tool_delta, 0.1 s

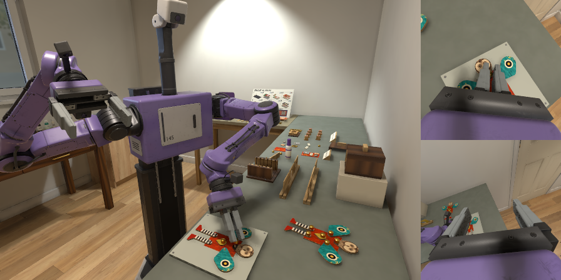R -214 89 429, 64 48 -59, -68 1 -73, 94. L 54 423 502, 24 73 -64, -94 0 -35, 12. Base. Camera 472, -1 29 96, 100 4 0

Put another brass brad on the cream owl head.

R500500500 L497502503500500501488 B500500500
